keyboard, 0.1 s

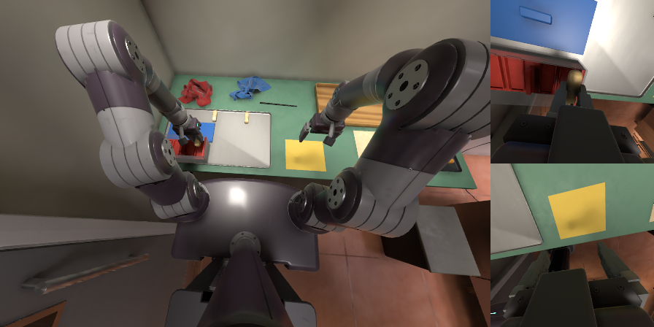R 271 559 319, 0 100 0, 100 0 -8, 94. L -216 648 371, 15 99 1, 99 -15 -3, 23. Base. Camera 777, 0 93 36, 100 0 0

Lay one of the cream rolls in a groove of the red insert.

L> a4 s5 x3
